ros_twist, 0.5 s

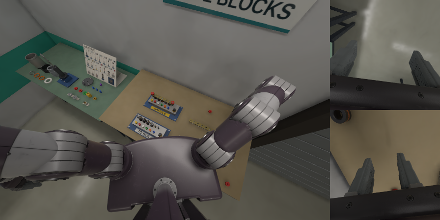R 317 -543 85, 0 1 -100, -83 56 1, 42. L 56 483 310, 0 -1 -100, -89 45 -1, 94. Base. Camera 4 -7 861, 46 -4 -89, -9 -100 0

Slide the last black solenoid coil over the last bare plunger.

right_twist: {linear: {x: -0.005, y: -0.183, z: -0.041}, angular: {x: 0.00, y: 0.00, z: -0.01}}
right_gripper: {position: 0.042}
left_twist: {linear: {x: 0.000, y: -0.002, z: 0.001}, angular: {x: 0.00, y: 0.00, z: 0.00}}
left_gripper: {position: 0.094}
cmd_vel: {linear: {x: 0.000, y: 0.000}, angular: {z: 0.000}}
